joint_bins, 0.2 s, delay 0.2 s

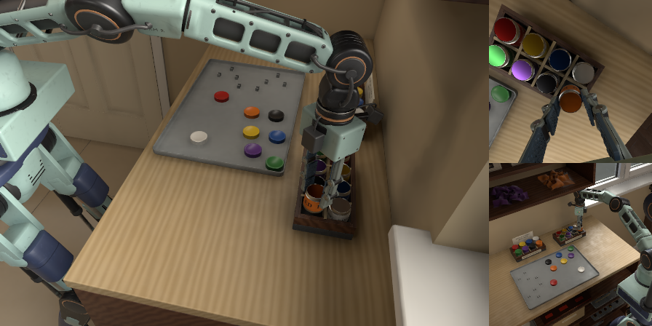R joints 17 68 32 43 -31 74 -36, 713 -79 100, 1 -1 -100, 64 -76 1, 42. Torso joints 401. Base. Camera 613 -589 637, -7 72 -69, 99 12 3

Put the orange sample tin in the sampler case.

128 131 127 129 128 124 128 61 128 128 128 128
